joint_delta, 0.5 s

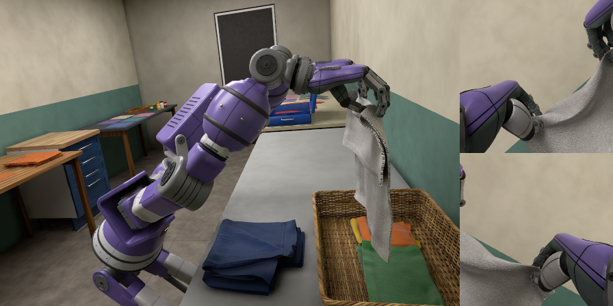R joints 153 30 -60 57 -120 71 -157, 715 -211 473, 56 8 -83, 83 3 56, 0, tips 17 45 122, 21 61 126, 4 58 124, -13 55 121. L joints 160 0 -68 49 46 -81 42, 687 -18 474, 56 8 -82, -83 2 -56, 3, tips 17 -42 122, 21 -61 126, 4 -59 125, -12 -54 122. Torso joints 253. Base. Camera 682 -895 608, -36 89 -28, 93 34 -12

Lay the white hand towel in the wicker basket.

R500500500501500500501500t500512495i499487496m500496498r500500500 L500502500503500499501497t500487495i499514495m500506497r500500500 B513474497
